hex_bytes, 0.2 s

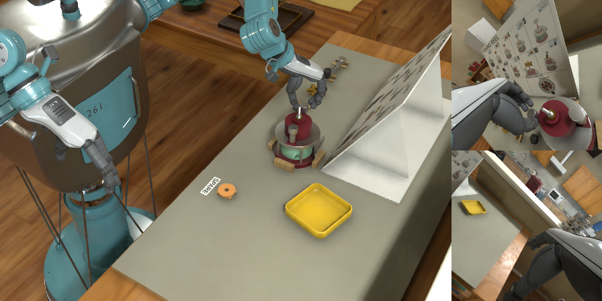R -247 629 640, 0 100 0, 83 0 -55, 96, tips 15 -12 123, 21 106 124, 4 106 125. L 160 808 1022, 0 100 0, -97 0 -24, 23, tips 15 -28 124, 24 -66 125, 7 -66 125. Base. Camera 944, -2 68 73, 100 3 0

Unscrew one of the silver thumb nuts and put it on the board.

80080080080080080000080080080080080080080080080080680B8058117FBCD0C14800800800800800800800800800800800800
